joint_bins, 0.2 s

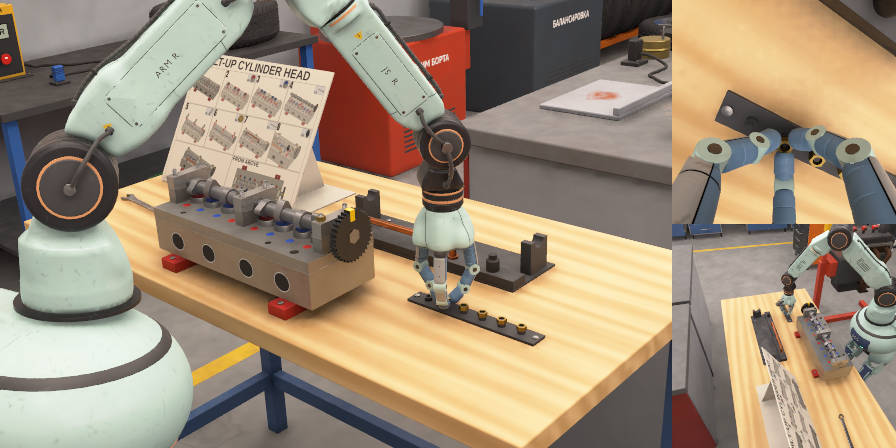R joints 46 36 103 12 35 48, 325 -362 22, 0 0 -100, -23 -97 0, 9, tips 0 -12 146, 11 7 146, -11 7 146. Torso joints 244. Base. Camera -793 -885 655, 78 50 -38, 51 -86 -6

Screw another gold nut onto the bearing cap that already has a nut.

128 127 128 128 129 128 0 128 128 128 128 128 128 128 128 128 128 128 128 128
